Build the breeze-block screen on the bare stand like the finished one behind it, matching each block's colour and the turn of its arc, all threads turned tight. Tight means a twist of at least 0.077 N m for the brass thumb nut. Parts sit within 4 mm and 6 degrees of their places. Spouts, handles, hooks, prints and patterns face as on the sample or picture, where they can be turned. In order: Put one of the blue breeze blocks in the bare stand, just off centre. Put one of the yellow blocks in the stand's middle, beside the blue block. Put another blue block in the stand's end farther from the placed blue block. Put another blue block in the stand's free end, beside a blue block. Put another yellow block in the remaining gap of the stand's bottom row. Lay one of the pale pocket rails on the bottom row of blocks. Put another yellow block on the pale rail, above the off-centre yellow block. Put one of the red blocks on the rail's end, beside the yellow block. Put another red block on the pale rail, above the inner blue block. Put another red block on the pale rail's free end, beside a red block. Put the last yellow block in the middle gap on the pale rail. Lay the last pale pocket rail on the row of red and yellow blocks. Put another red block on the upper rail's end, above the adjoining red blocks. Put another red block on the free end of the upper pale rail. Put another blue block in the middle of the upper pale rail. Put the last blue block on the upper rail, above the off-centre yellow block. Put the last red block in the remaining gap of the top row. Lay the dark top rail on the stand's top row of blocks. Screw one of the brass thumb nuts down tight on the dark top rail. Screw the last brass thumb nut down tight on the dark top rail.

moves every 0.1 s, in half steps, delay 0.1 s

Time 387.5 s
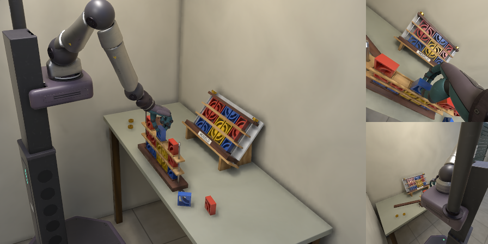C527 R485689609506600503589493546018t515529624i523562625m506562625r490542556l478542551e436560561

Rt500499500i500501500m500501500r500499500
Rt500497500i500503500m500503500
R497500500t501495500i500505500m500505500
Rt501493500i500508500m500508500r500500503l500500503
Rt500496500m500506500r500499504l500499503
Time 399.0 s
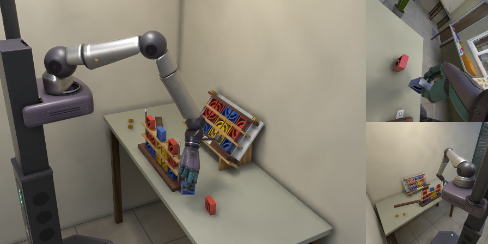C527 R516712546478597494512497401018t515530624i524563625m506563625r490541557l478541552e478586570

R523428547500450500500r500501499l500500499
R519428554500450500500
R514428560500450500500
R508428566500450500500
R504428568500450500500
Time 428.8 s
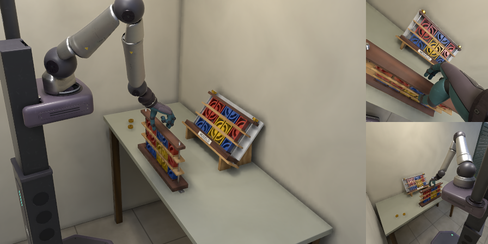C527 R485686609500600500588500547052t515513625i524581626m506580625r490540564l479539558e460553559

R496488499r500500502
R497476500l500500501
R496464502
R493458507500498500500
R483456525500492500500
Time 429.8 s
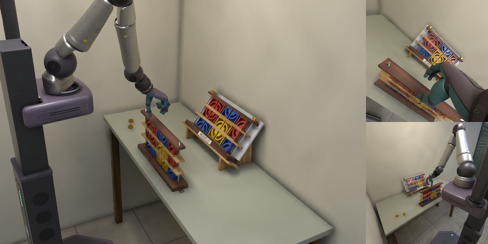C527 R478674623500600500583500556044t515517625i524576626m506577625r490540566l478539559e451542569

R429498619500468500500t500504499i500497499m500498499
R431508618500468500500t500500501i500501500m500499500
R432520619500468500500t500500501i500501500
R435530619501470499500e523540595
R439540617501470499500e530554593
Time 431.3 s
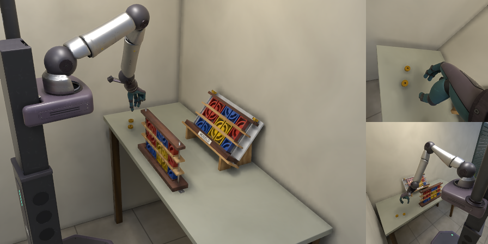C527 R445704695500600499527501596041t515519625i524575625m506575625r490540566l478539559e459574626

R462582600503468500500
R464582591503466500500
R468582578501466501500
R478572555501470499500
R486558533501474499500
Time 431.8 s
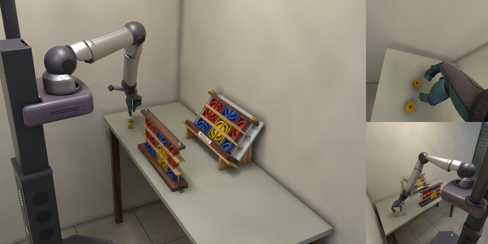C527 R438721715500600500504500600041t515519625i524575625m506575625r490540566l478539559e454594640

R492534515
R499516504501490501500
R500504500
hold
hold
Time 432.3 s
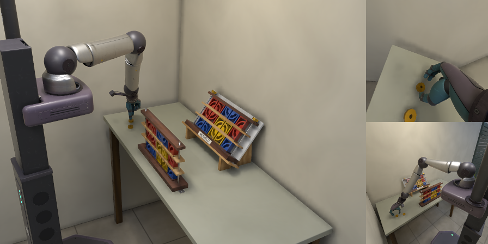C527 R437728718500600500493500600041t515519625i524575625m506575625r490540566l478539559e454604642

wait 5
R500496497
hold
hold
hold
R500506497
R500514497
R500524497
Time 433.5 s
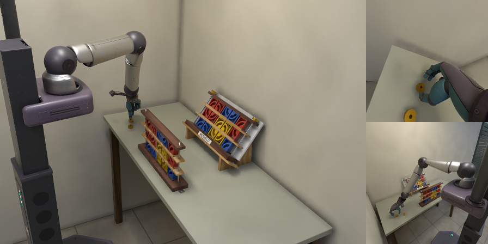C527 R437728718500600500493500600041t515519625i524575625m506575625r490540566l478539559e454604641

R501530499t500507500i500494500m500494500
R500528497t500503500i500499500m500499500
R500522497t501510498i499495499m500496499r500500499l501500499
R500512497t500505500i500495500m500495500r499500500l501500500
R500506497i500495500m500495500
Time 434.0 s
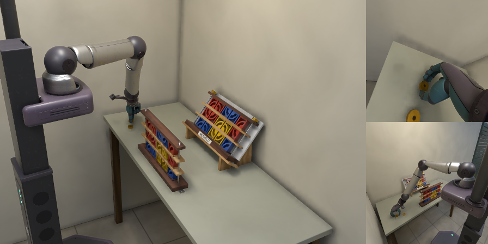C527 R437733718500600500493500600033t515524624i524572625m506572625r490540566l479539559e454609641

Rt499496500i500496500m500496500r500500501
Rt500501500i500499500m500499500
R500500497t500509498i499496499m500496499r500500499l500500499
Rt501518495i499493498m500493497r500500497l500500497
Rt501517495i499493498
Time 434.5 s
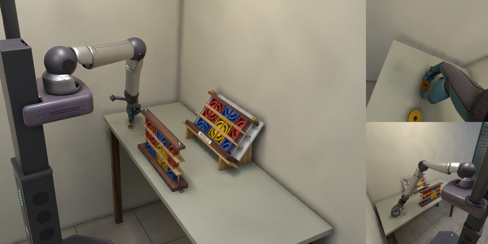C527 R437734718500600500493500600024t515527624i524566625m506566625r490540566l479539559e454611641

Ri499493498m499492497r500500497
R499492499t501516496i499491498m499491497r500500497l501501498
R500480497t501516495l501501498
R502462491500498500500t501517495r500500497l501501498
R506444481500496500500m500491497r500500497l500500498
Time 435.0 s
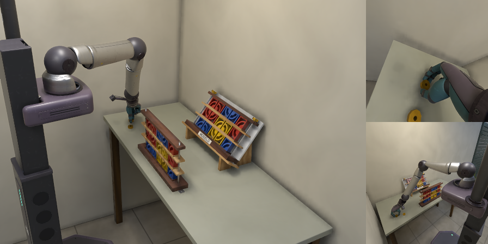C527 R437734718500600500493500600021t515529624i524565625m506566625r490540561l479540555e454610641

R515426462500492500500t502518494l500500498
R525410439500486500500t502520493i499490497m500490496r500501497l500500498
R533400420500480500500l500501498
R537396407500476500500
R539398398500474500500m500489496r499501499l500501499
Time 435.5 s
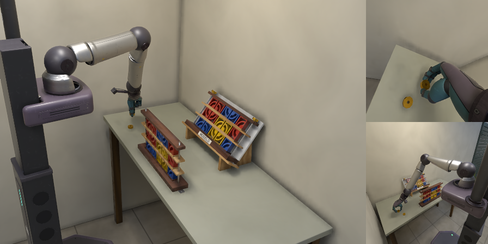C527 R441719710500600500487500599021t515530624i524565625m506566625r490541557l479541552e461596633

R539400396500474500500
R542402395499474501500
R542402395499474501500i498490497r500502499
R541402397499472501500e517426379
R541400397500472500500
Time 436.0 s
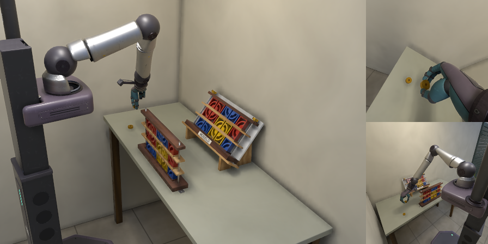C527 R449698689501600500469500595021t515530624i524565625m507566625r490542556l478542551e470578609

R539400398500472500500
R541398400499474501500
R541404397499474501500
R542414395499474501500
R541434397499474501500
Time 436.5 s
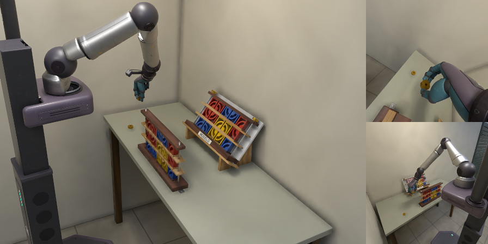C527 R457678668501600501451500587021t515530624i524565625m507566625r490543556l478542551e469564583

R540460404499474501500
R533488420500476500500
R525512442500478500500
R513520464500482500500
R505516483
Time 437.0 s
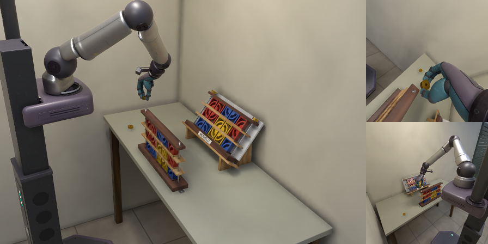C527 R464670650501600501436500577021t515530624i524565625m507566625r490543556l478542551e467561566

R501508493
hold
R499500499
hold
hold
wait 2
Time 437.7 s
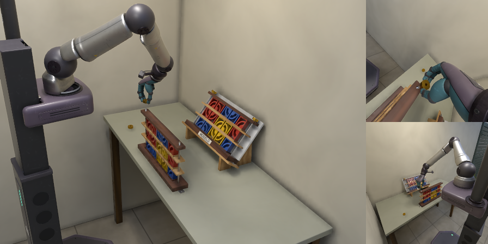C527 R465673648500600500433500574021t515530624i524565625m507566625r490543556l478542551e468563565

hold
R497500500
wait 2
R497506500
R499514499499498501500
R499526499
R500534497
R500532497
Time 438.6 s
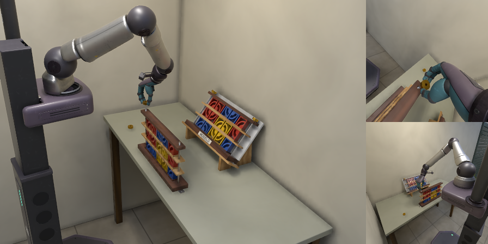C527 R465675648500600500432500573021t515530624i524565625m507566625r490543556l478542551e469565566

R500524497
R497514497
R499508499
hold
hold
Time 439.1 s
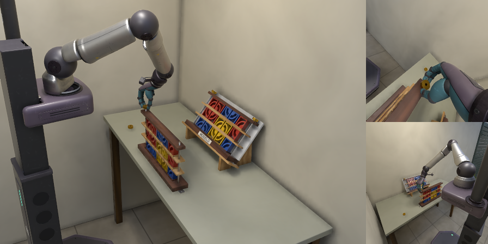C527 R465680647500600500432500573021t515530624i524565625m507566625r490543556l478542551e471568567

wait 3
R497502500
R497504500
R499508499
R499508499501502499500
R499506499501514499500
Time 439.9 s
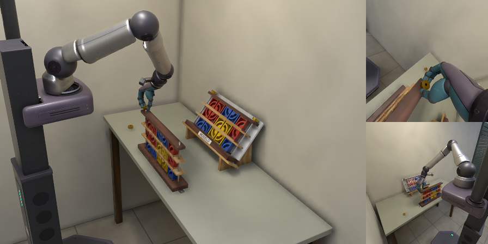C527 R465681648500600500432500573021t515529624i524565625m507566625r490543556l478542551e472569567

R496502499500530500500
R497498500500558500500
R497498500500586500500
R497498500500610500500
R497500500500626500500
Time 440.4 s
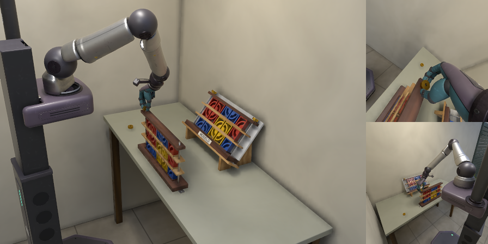C527 R465682648500600500454500589021t516529624i524564625m507565625r490543556l478542551e470566565

R497498500500634500500
R497498500499638499500e483460565
R497498500499638499500
R497500497499638499500
R497500497499638499500
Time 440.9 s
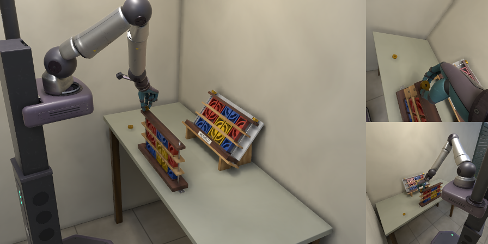C527 R465682648499600500545500589021t515528624i523563625m507564625r490543556l478542551e465557573

R496500499499638499500e501520616
R496500499499638499500
R496500499499638499500e503542605
R496500499497638500500
R494500500497638500500
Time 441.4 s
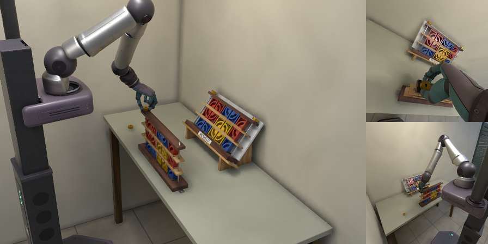C527 R465682648500600501599500511021t515528624i523563625m507564625r490543556l478542551e466561594

R494498500499638501500e508552560
R496500502499638501500
R496500502500638500500
R496500502500638500500
R496500502500638500500
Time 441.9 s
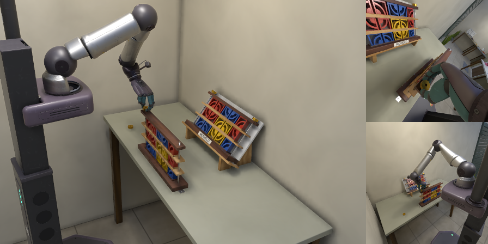C527 R465682648500600500563500423021t515528624i524564625m507565625r490543556l478542551e468571607

R497500500501638501500e526548486
R499500501501638501500
R500500500501638501500
R500500500501636501500
R499500499501636501500
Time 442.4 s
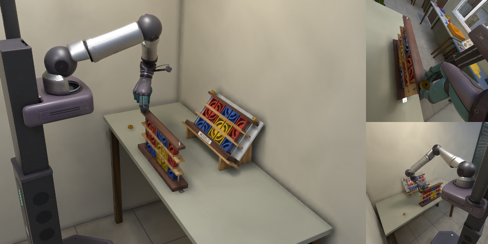C527 R465682648501600500469500405021t516529624i524565625m507565625r490543556l478542551e473580604

R499500499501636501500
R499500499501638501500e524516398
R499500499500638500500e525530372
R500500497500638500500e521542350
R500500497500638500500e510542344
